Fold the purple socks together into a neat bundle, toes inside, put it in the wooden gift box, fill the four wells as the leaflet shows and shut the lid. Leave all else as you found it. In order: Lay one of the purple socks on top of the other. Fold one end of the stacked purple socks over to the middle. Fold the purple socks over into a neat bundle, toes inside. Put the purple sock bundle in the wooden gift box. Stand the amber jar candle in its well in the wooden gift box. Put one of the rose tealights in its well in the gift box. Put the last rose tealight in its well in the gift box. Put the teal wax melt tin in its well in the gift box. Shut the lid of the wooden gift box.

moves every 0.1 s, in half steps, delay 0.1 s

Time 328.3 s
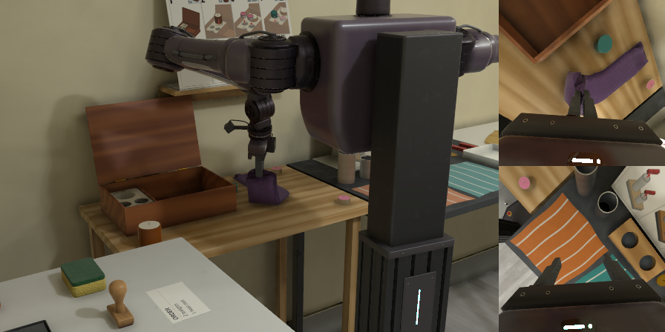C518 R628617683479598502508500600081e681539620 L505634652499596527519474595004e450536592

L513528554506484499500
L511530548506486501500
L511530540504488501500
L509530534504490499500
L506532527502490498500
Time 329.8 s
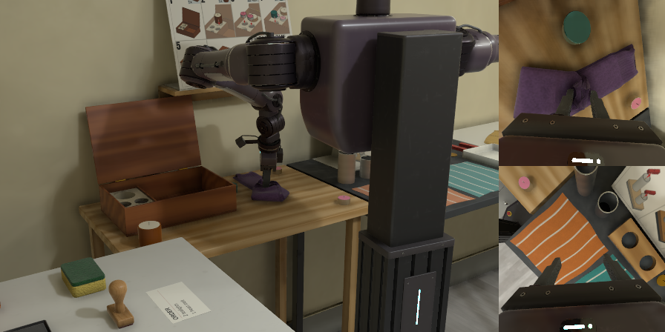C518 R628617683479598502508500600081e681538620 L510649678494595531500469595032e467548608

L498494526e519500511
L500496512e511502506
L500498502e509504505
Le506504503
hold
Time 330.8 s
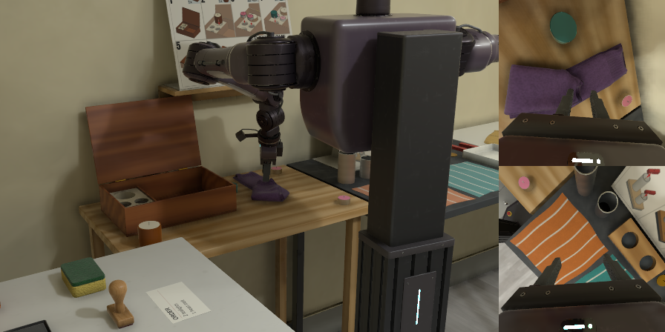C518 R628618683479598502508500600081e681538620 L510645680494595531501469595032e469546609

L500476427492512501500e472478482
L500494413488518502511e476482482
L500506413486520502500
L503510424488520500508
L502508444490516501500
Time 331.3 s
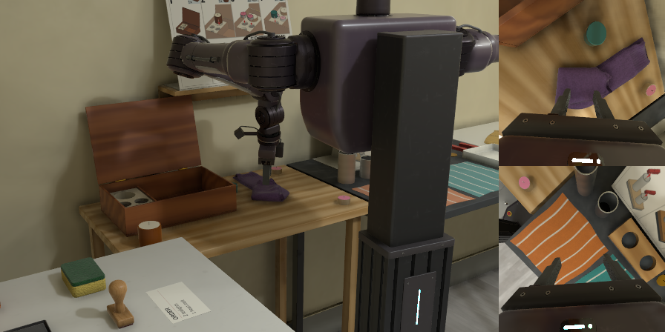C518 R628617683479598502508500600081e681538620 L510642660497597522515478596045e460541603

L499504462492510501500
L499502480496504499500
hold
hold
hold
hold
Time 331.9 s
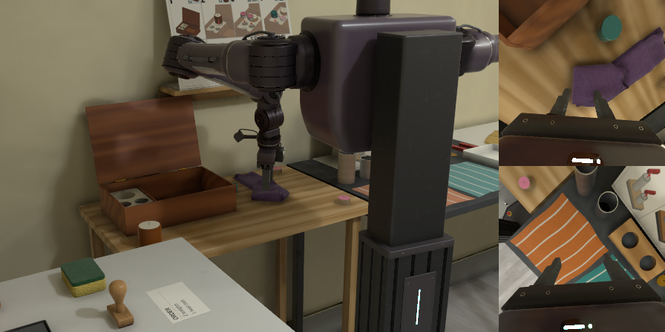C518 R628617683479598502508500600081e681538620 L510643653498598518521483596045e458541601

hold
L496498497
hold
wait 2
L500514498
L500528500
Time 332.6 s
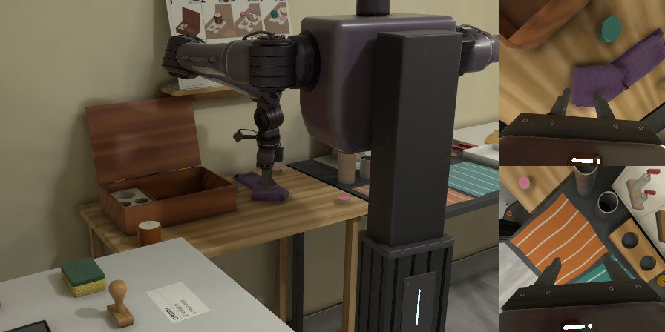C518 R628617683479598502508500600081e681538620 L510643653499598518521483596045e458541601

L500536498500502500500
L500538498
L500534498
L500528498500500500488
L501516504e513506510
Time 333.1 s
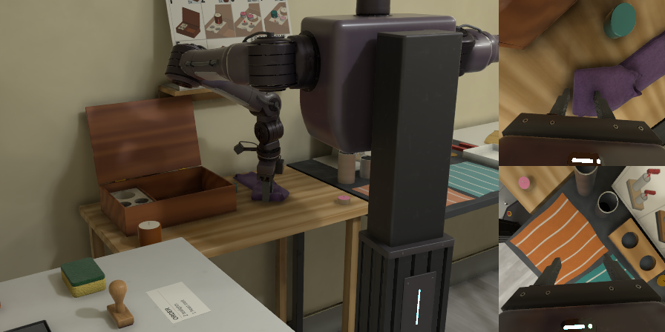C518 R628617683479598502508500600081e681538620 L510653654499598518522483596045e460547602

L501506510500500500476
L502504514
L503504521504500499466
L502502512
L501504506500500500492
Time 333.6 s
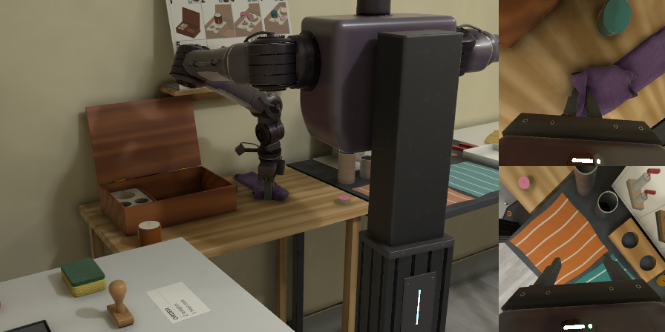C518 R628618684479598502508500600081e681538620 L511654658499598519522482596011e462547604

L501504504498500500495
L499504504
L499504504
L500504502
hold
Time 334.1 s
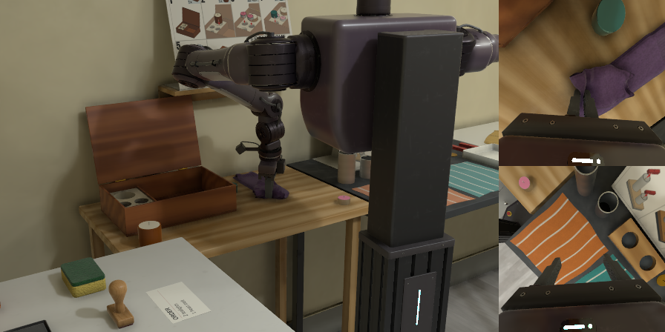C518 R628617683479598502508500600081e681538620 L512654659499598518522483596007e463548605

hold
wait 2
L497488508506494499500
L494470517514486500500
L490454529520478499500
L488444539525470497500
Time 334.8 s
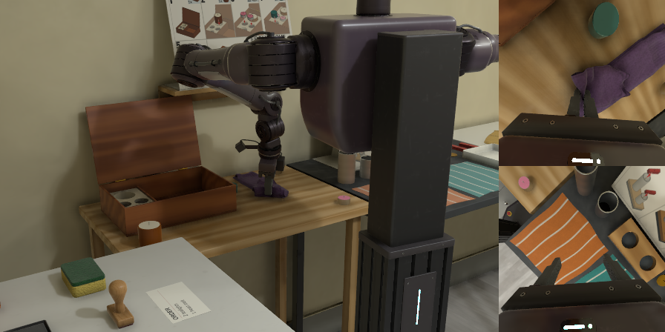C518 R628618683479598502508500600081e681538620 L511651662498597523518478596007e462547604

L485444550530462500500
L481452560532454503500e512494512
L480466568530450504500e533500527
L480480572527448506500
L482500568523450507500
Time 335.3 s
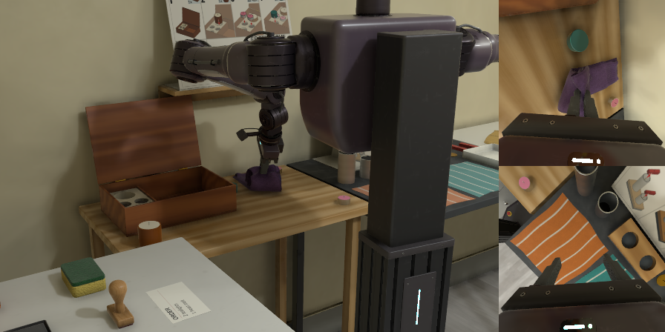C518 R628617683479598502508500600081e681538620 L507638677484588545483453587007e463544605

L481512562519454507500
L482520554515458506500
L485524548511462506500
L488526539507468505500
L490526531504476503500
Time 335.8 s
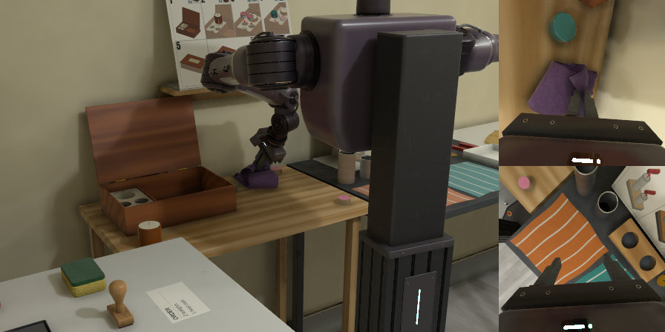C518 R628617683479598502508500600081e681538620 L503642694459579546454438564007e482554614

L493524523502480500500
L494520517500484500507
L495512509
L493502503502498500519
L489494505
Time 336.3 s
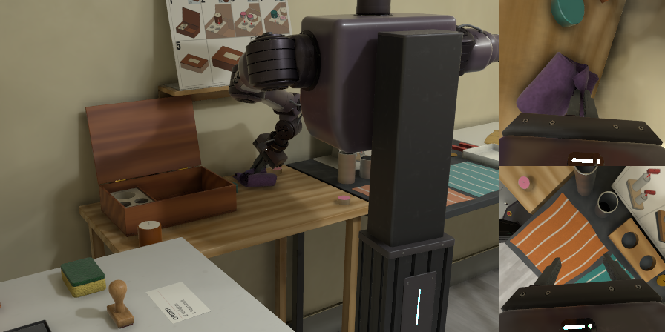C518 R628617683479598502508500600081e681538620 L501648701451578539444437554007e497560617

L482492510500500500525
L480492515
L477492517
L477490517
L479490517
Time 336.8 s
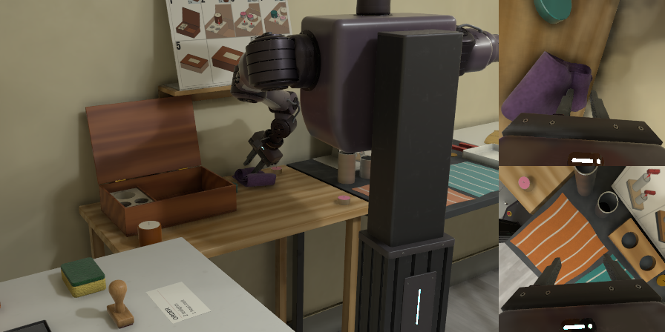C518 R628617683479598502508500600081e681538620 L496647705451578539444437554032e498560617

L487492508
hold
hold
hold
hold
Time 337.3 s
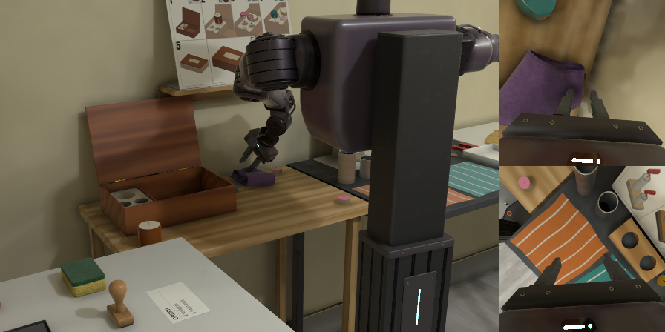C518 R628617683479598502508500600081e681538620 L494646708451578539444437554032e499560617

hold
L497498493
hold
hold
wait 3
L501484490
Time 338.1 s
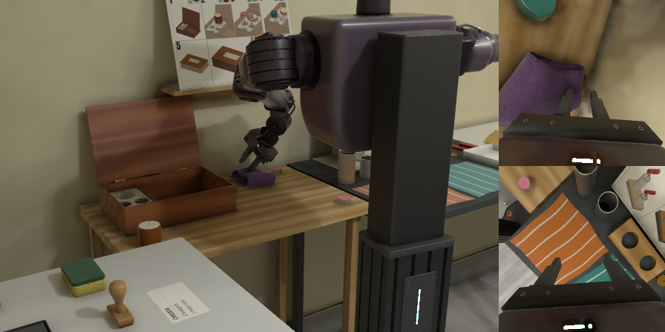C518 R628617683479598502508500600081e681538620 L493646708451577539444437554032e499560617

L506472485500502498504
L512466471492510497500
L521470454483520494512e454468498
L530488442473532488500e449470493
L536508434468542485518e451478489
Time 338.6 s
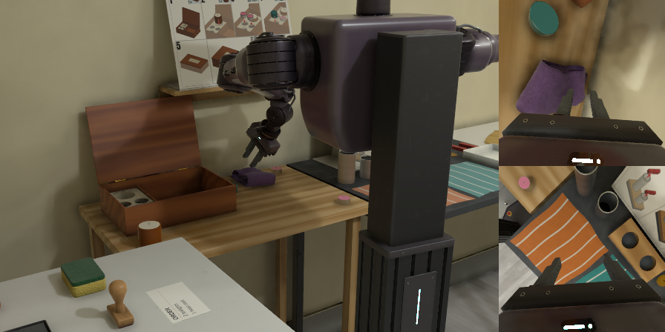C518 R628618683479598502508500600081e681538620 L498639701458582538449444565038e489554617

L535514438470544486500e461490488
L530514448474540486500
L524510461481530489500
L514506474487520492500
L506502487
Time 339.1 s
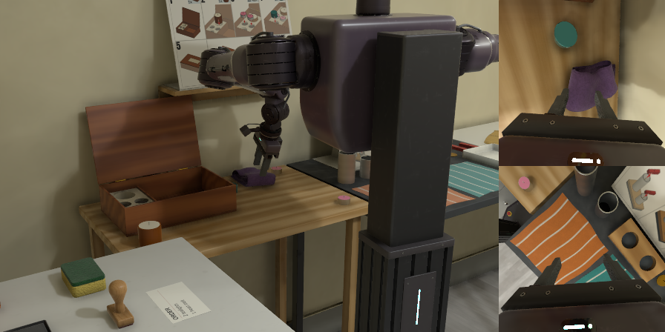C518 R628617683479598502508500600081e681538620 L506643687479594528471467590050e478550613

L503500494498502500503
L501500496500500500500
hold
hold
hold
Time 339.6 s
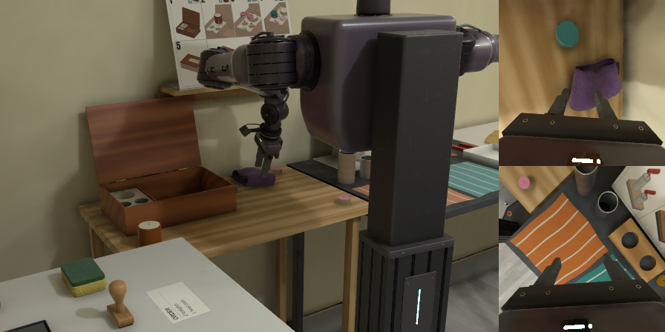C518 R628617683479598502508500600081e681538620 L506643687481595527473469591053e477550613

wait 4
L500498498
hold
hold
L498498498
hold
L498500498500502500500
L493508503500506500500
L487518506500510500500
L485528506500512500500
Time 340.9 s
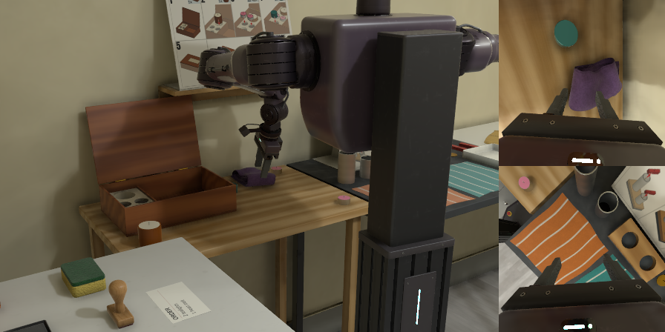C518 R628617683479598502508500600081e681538620 L506644687482595527475469592053e477551613

L487536504500508498500
L494534499500504498500
L498528498500502500486
L499516504
L496508512502500500472
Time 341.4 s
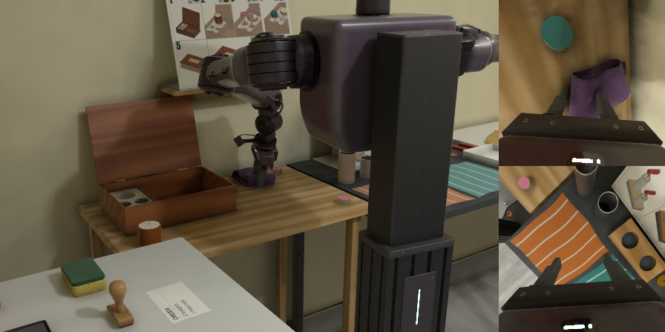C518 R628617683479598502508500600081e681538620 L503652689484595527481470593053e478555612

L495508520
L493506519502500500490
L496506516500500500490
L494504511500500500490
L495506509502498500490
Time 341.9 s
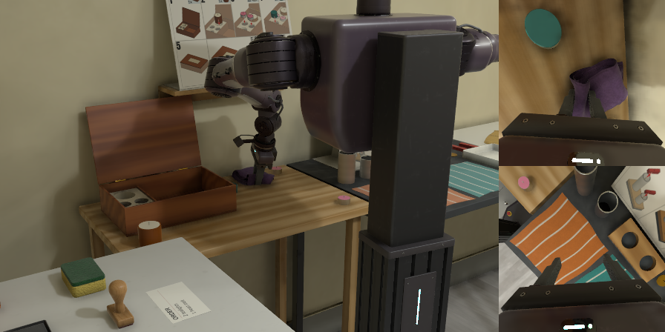C518 R628618683479598502508500600081e681538620 L503653693484595528481470593025e482556614

L495504507500498500490
L496508501498500500491
L498508500498500500492
L498506498500500500492
hold
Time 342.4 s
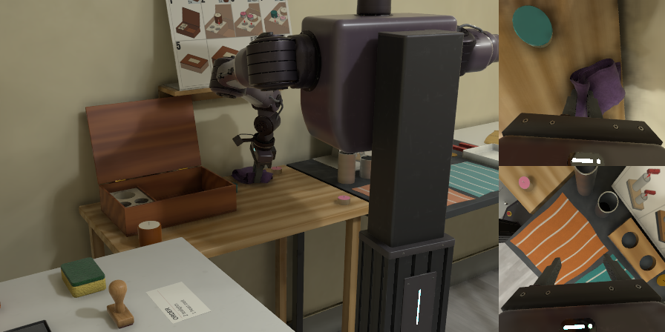C518 R628617683479598502508500600081e681538620 L502653696483595528481469593016e485556615

L497508493498500500494
L499508494498500500494
L499508494498500500494
L499508494498500498495
L499508494498500498495
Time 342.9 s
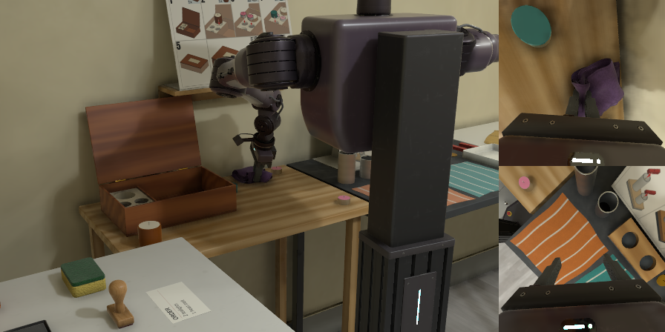C518 R628617683479598502508500600081e681538620 L502653696483594529481468593010e485556615

L499508494498500500495
hold
hold
hold
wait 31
L501492492502504498500
